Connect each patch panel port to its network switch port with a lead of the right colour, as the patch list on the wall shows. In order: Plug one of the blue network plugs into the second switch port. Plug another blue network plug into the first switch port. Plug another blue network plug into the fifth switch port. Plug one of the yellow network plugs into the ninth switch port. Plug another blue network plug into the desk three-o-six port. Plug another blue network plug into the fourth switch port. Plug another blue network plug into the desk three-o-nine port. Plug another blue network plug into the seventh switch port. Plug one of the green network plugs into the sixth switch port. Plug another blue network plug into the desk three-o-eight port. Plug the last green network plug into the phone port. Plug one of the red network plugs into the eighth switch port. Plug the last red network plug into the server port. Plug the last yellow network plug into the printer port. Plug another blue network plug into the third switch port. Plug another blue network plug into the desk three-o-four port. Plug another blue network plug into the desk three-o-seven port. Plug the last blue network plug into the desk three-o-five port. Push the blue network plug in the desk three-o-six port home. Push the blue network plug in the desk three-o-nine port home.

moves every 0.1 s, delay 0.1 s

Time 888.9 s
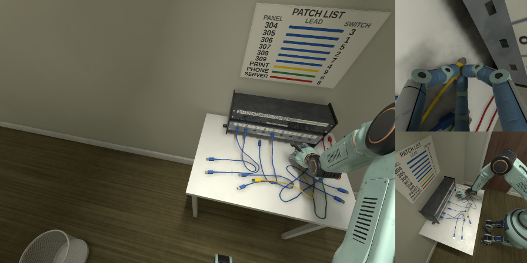C552 R620686359521571567593465508007t500489646i508505644m490508647e587560292

hold
hold
hold
hold
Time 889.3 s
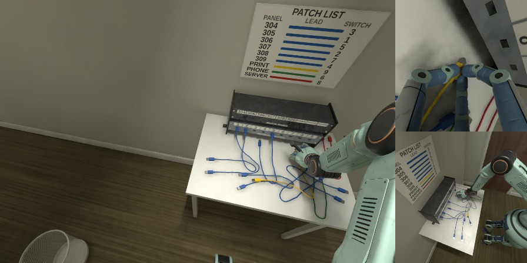C552 R620686359521571567593465508007t500489646i508505644m490508647e587560292

hold
hold
hold
Rt500503499i499499500m504496497
hold
